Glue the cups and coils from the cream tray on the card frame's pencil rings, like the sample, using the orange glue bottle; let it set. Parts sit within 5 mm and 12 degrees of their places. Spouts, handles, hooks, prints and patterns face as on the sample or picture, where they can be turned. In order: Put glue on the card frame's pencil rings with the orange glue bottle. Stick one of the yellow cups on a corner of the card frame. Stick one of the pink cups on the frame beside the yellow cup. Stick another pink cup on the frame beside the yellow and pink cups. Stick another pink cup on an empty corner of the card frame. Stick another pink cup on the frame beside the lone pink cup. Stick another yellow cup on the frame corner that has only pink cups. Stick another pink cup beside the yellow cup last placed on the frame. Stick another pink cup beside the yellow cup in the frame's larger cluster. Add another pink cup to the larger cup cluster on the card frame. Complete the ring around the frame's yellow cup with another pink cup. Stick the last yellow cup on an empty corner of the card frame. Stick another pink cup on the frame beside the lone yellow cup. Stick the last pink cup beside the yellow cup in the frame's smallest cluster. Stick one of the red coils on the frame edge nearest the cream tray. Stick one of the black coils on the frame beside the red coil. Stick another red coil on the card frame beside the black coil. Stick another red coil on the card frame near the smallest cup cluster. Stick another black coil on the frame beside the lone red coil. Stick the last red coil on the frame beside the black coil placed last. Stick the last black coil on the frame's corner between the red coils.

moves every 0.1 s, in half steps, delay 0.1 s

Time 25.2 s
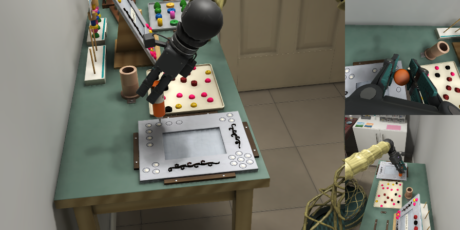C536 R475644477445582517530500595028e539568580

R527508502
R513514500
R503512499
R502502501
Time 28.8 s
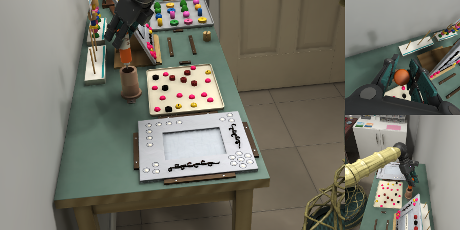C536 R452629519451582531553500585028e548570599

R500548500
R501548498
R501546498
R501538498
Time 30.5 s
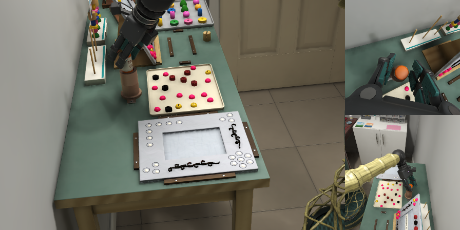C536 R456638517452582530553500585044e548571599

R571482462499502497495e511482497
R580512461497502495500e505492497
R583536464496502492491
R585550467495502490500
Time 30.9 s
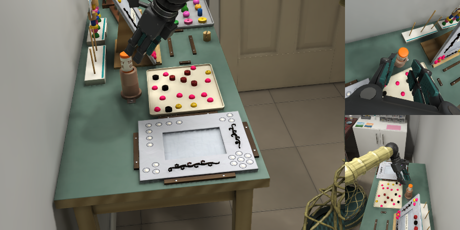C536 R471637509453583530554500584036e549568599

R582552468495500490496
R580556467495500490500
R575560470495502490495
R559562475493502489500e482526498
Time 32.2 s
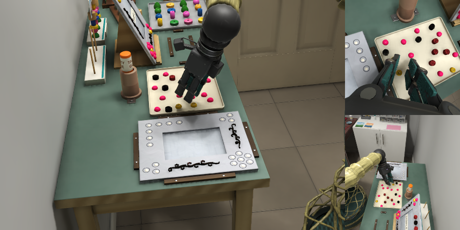C536 R497661499464590523555500583025e544575598

R500518500
R499516497
R501512498
R500510500
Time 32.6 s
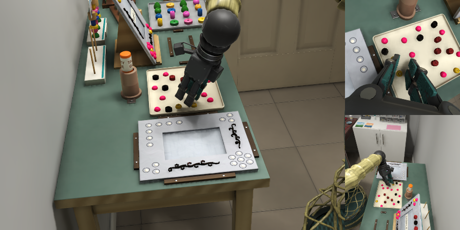C536 R496665499464590523555500584025e543577598

hold
hold
R501500498500500500488
hold
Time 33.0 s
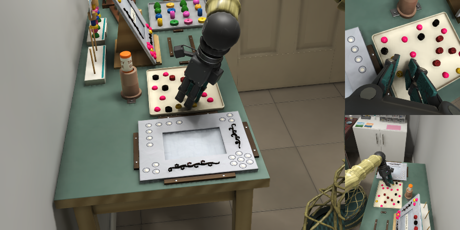C536 R496665499464590523555500583025e543577598

R500500500
hold
hold
hold
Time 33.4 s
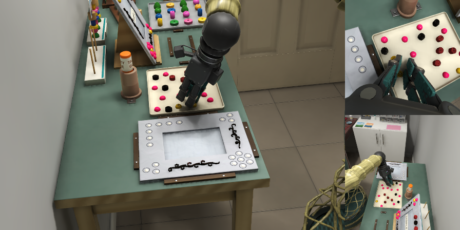C536 R496666499464590523555500584015e543577598

R500488500
R503474499
R509460492500502500500
R518452483500504500500
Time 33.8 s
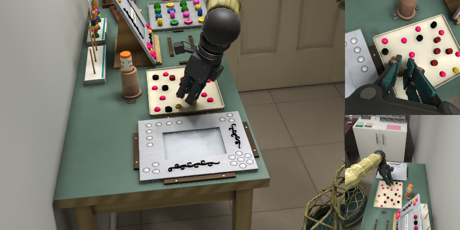C536 R497661499464590524555500583015e544575597

R539458464500506500500e500472473
R559472448500508500500e490472453
R569488436501510498500e484472438
R569500436501510498500e484474434
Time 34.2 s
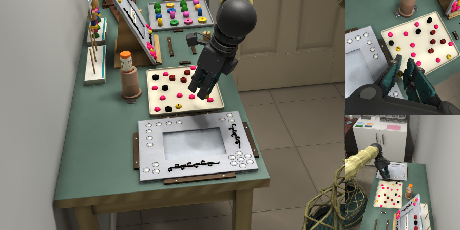C536 R508654489466591525560500580015e543568589

R562510446500510500500e483482437
R552516458500510500500e483490448
R532520473500508500500
R515520486
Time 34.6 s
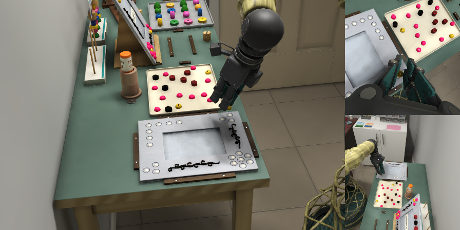C536 R519657479467590528565500576015e540565577

R506514496499502497500
hold
hold
hold
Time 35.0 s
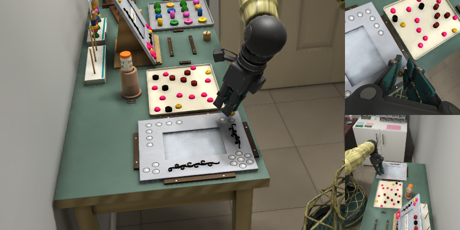C536 R520659479469591528566500575015e539566576

R501508498
R501516498
R501520498
R500518500
R502514501
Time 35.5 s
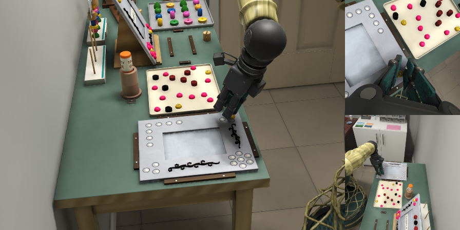C536 R520662479469591528566500575015e538568575

R500508500
R500504500
R500502500500500500505
hold
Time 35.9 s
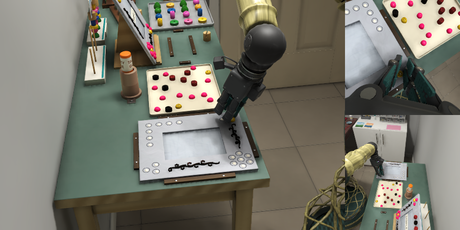C536 R520664479469591528566500575015e537568575

hold
hold
R501498498
R501486498
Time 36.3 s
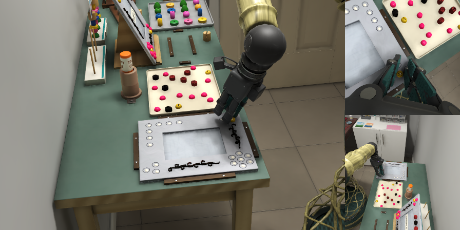C536 R520664479469591528566500575020e537568575

R497472503
R486456518
R471450537
R453462560500496500500
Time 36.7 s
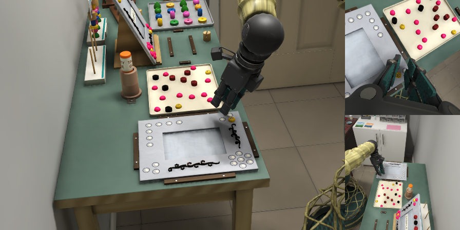C536 R517656483468591528566500575020e542565581

R439480577500494500503e528518583
R432494587e526530586
R432504585500496500500
R442516574501494503500
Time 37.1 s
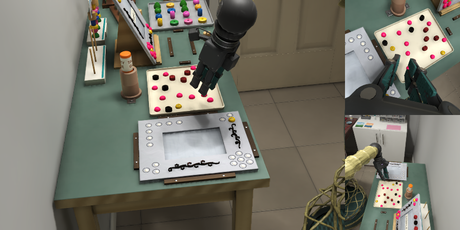C536 R503654500468591526563500577023e547571598

R453526560501496503500
R469530538502496501500
R484530518
hold
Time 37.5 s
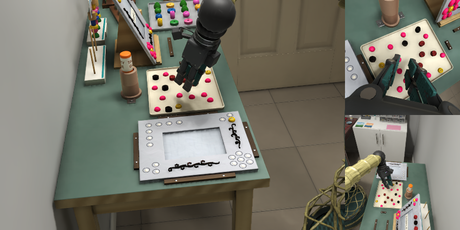C536 R496660509467591526561500579023e549576605

R500504500
hold
hold
R500510500
R500518500
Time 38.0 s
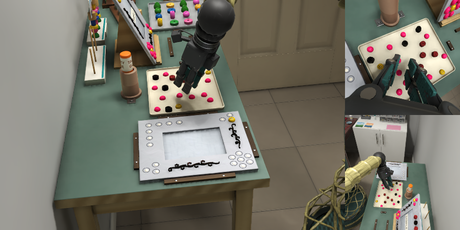C536 R496660509467591526561500579023e549576605

R500522500
R501518498
R501514498
R498510499
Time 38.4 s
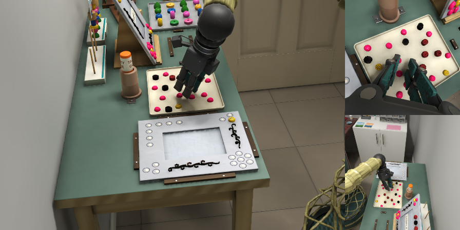C536 R496665509467591526561500579023e547578605

R500506500
hold
R501502498500500500490
hold
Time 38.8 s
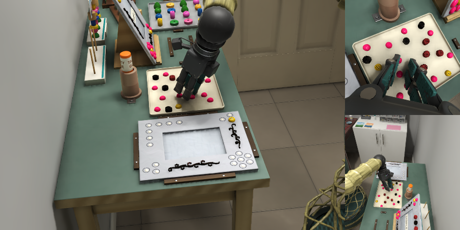C536 R495665509466591526561500579023e547578605

R500502500
hold
hold
hold
R500488500e501502504
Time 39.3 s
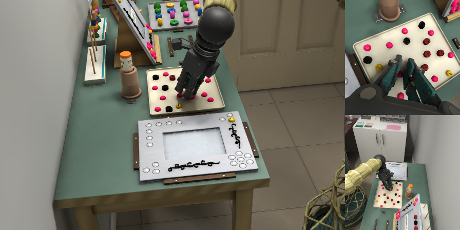C536 R495666509466591526561500579015e547578605

R503474499
R509456490
R520446477500498500500
R542454455
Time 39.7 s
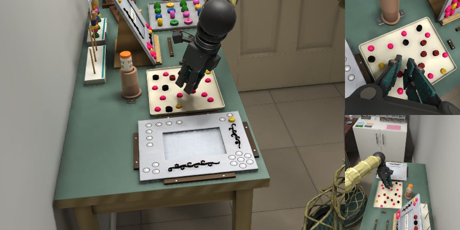C536 R498657507466591526561500580015e549574604

R559472435500498500500
R568490426
R568500426500498500500e476478438
R561510436500498500500e474488443
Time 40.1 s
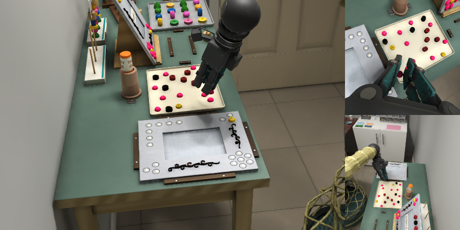C536 R511654492466590525559500580015e546567592

R551518447e474496450
R533524464501498498500e478502463
R516524482
R504514493498498499500
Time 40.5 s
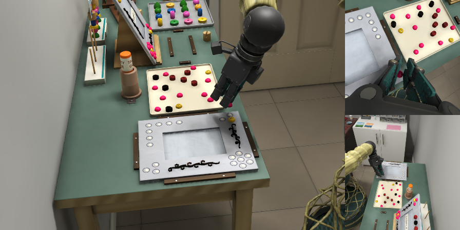C536 R519658484466590525558499581015e541567584

R501504498
hold
hold
R500508500
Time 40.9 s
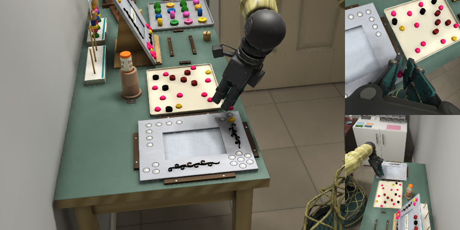C536 R519659484466591524558500582015e541568584

R500516500
R500520500
R500520500
R500514500
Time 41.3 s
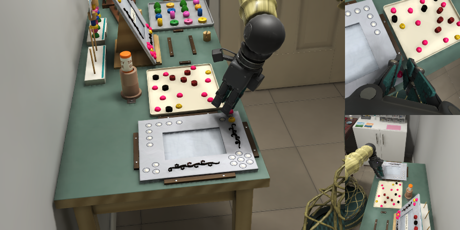C536 R519663484466591524558500582015e540569583

R500510500
hold
R502502501500500500505
hold
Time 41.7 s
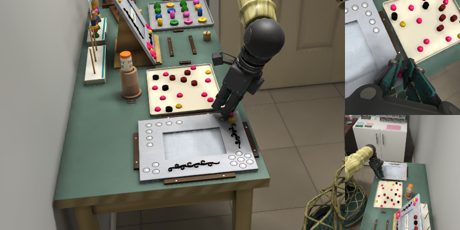C536 R519664484466591524558500582017e539570583

hold
hold
R501498498
R501488498
R497476501
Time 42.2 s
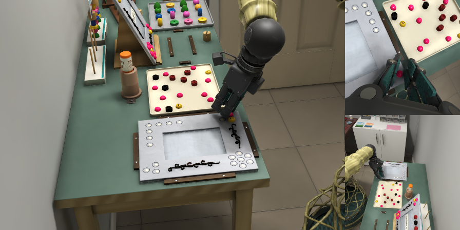C536 R519663484466591524558500582020e540569583

R492464512
R486458525500498500500
R472464548500494500500
R460476571500494500503
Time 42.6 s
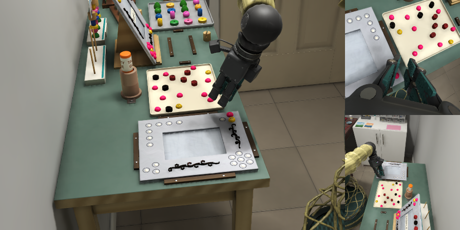C536 R516655490465591524556500583020e545567591

R454492582500494500500e535528585
R455504580500492500500
R461516567502492501500
R471522551502494501500
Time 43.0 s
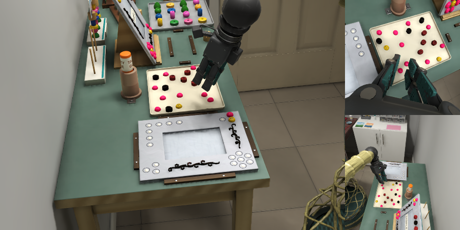C536 R506656507464591521552500586023e552573608

R482526530502494501500
R491524514
R499514504
hold
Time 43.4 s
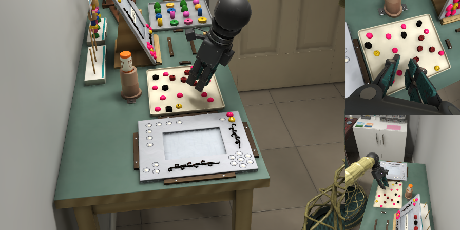C536 R504660511463591521549500587023e553577611

hold
hold
R500508500
R500518500
R500522500
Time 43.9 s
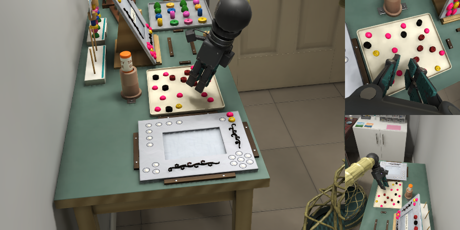C536 R504662511463591521550500587023e553577611

R500518500
R500514500
R500510500
R500506500
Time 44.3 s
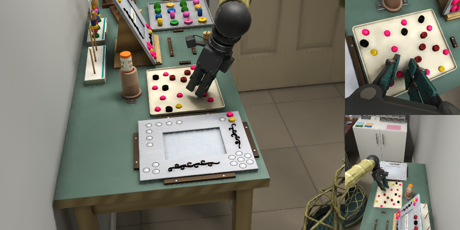C536 R504665511463591521549500587023e551579611

hold
R501502498500500500490
hold
hold
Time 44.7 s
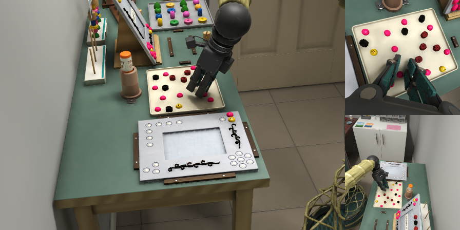C536 R504666511463591521549500587016e551579611

hold
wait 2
R500490500e503502505
R501476498500498500500
R504458489500496500500
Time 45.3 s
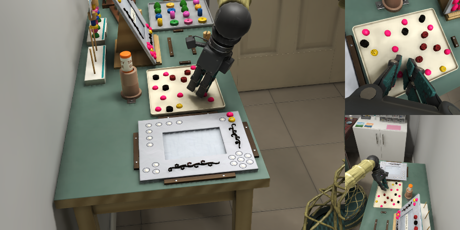C536 R504664511463591521549500587015e552578612

R509446473500494500500
R516454444500490500500
R522472419500486500500e472474443
R527488404500482500500e460482430
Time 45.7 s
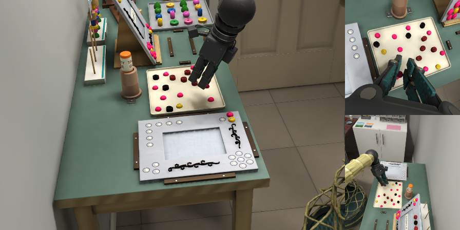C536 R507655503462591518544500590015e550572604

R529500404500482500500e459486426
R527510416500484500500e463494433
R520518431500484500500
R512522456498486499500
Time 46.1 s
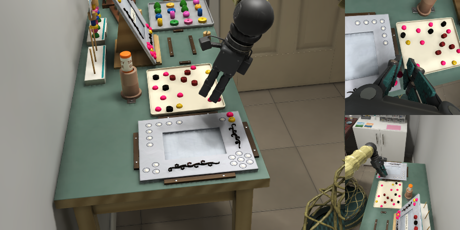C536 R512655483460590514533500595015e542570590

R507522479498490499500
R502514492
hold
hold
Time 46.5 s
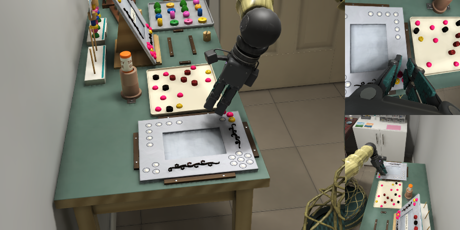C536 R514659479459591511527500596015e540572587

hold
R501508503
R501518503
R500520500
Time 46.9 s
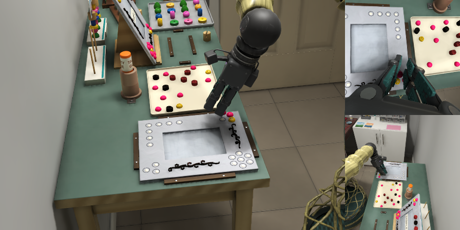C536 R514660479459591511527500596015e540572588

R498518499
R500514500
R500510500
hold
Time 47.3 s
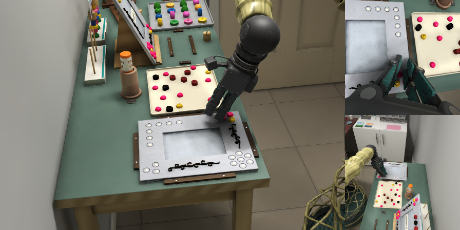C536 R514664479459591511527500596015e539574587

R500502500500500500505
hold
hold
hold
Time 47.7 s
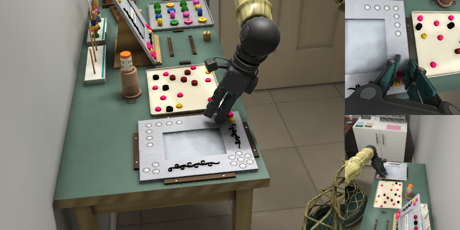C536 R514664479459591511527500596020e539574587

R500498500
R500486500
R497472501
R486454510
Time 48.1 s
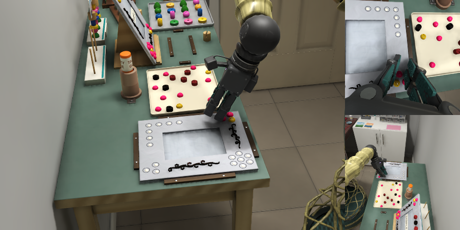C536 R513661479459591511527500596020e540572588

R469446524500502500500e524490531
R444454543e523504545
R422472559500504500503e521514553
R413488566500504500503e517522550
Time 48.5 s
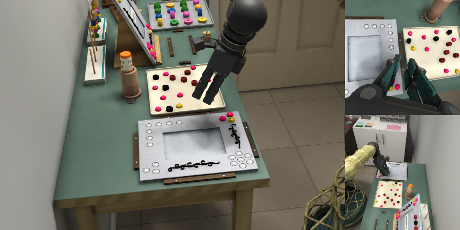C536 R502652488460591512529500596021e545573597

R413496566502504501500e514526547
R413504566502504501500
R416512565500504500500
R427524556499504502500
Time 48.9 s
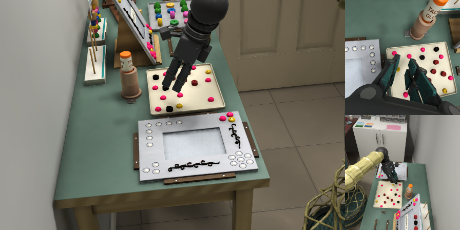C536 R484653502461591513531500595023e547578606

R441534544
R464536526501502503500
R484532511
R497518501
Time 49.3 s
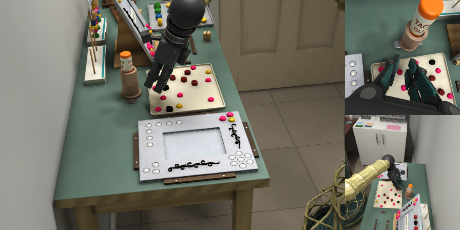C536 R475660509460591514533500594023e547583608

R501506498500502500500
hold
R501500498500500500500
hold
R500498500
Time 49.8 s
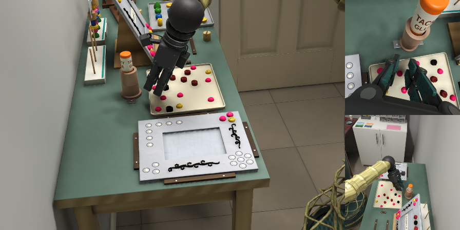C536 R475661509460591514533500594023e546583608

R500504500
R501512503
R501518503
R502518501e495514503
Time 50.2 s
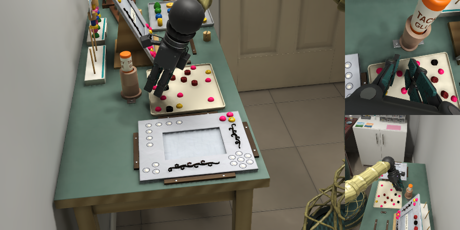C536 R475663509460591514533500594023e546584608

R501516498e493514502
R500512500
R500506500
hold
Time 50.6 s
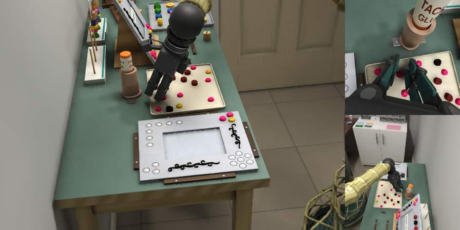C536 R475665509460591514533500594023e545586609

R500502500
R500502500500500500490
hold
hold
hold
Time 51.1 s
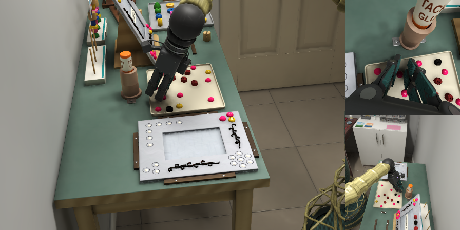C536 R475665509460591514533500594015e545586609

hold
hold
R501486498
R501470496
R509450486500498500500
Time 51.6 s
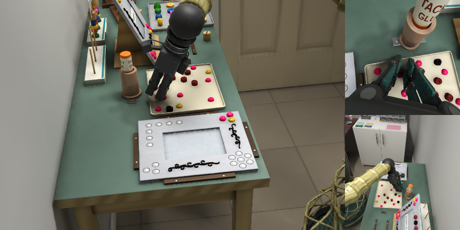C536 R475664509460591514533500594015e546585609

R521440469500496500500
R540446442500494500500
R556464419500492500500e487470456
R563482409500490500500e478478446
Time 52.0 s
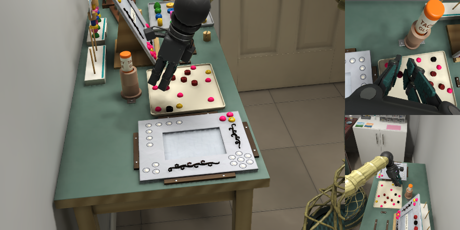C536 R481653500460591512530500595015e546578602

R564494407500490500500e474478439
R565498405500490500500e474476432
R565500403500490500500e473480428
R565500403500490500500
